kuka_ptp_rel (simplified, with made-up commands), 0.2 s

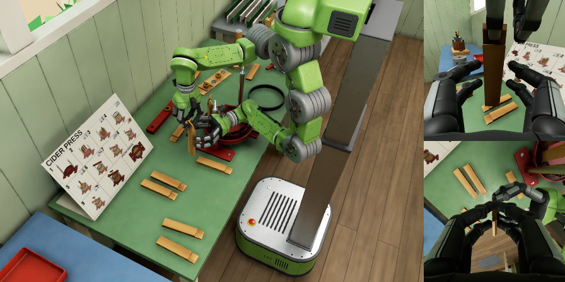R joints -60 46 37 19 134 128 -46, 377 325 323, 0 1 -100, -50 -87 -1, 0, tips 18 -6 146, 18 7 146, -18 10 147, -18 -10 147. L joints -31 -35 16 101 54 112 -27, 358 325 255, 49 87 0, 87 -49 1, 43, tips 18 29 146, 18 -29 147, -18 -29 146, -18 29 146. Torso joints 797. Base. Camera -126 1119 1228, 31 -61 -73, -89 -46 0

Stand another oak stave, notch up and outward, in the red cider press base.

L: PTP_REL {A1 -4.23, A2 -0.18, A3 0.34, A4 -0.17, A5 -2.65, A6 6.12, A7 -3.23}
L: GRIP(42.8)
